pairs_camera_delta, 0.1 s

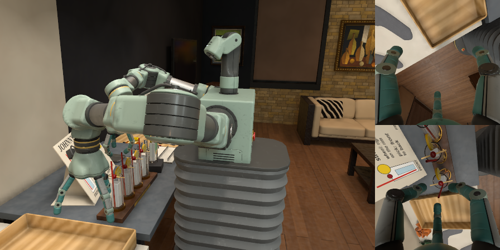R -272 93 1140, -14 87 47, 49 47 -73, 51, tips 0 -33 147, 29 16 147, -29 17 147. L -243 203 758, -1 96 26, 22 -25 94, 142, tips 0 82 147, 71 -41 147, -71 -41 147. Base. Camera 670, 1 -97 -26

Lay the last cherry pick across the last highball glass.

R: position x=+56 y=-27 z=-20 rotation rx=+0.1 ry=+0.1 rz=-0.1 grip=+1 thumb thumb_x=+0 thumb_y=+0 thumb_z=+0 index index_x=+0 index_y=+0 index_z=+0 middle middle_x=+0 middle_y=+0 middle_z=+0 | L: position x=+0 y=+0 z=+0 | base forward=+0 left=+0 turn_left=+0.0
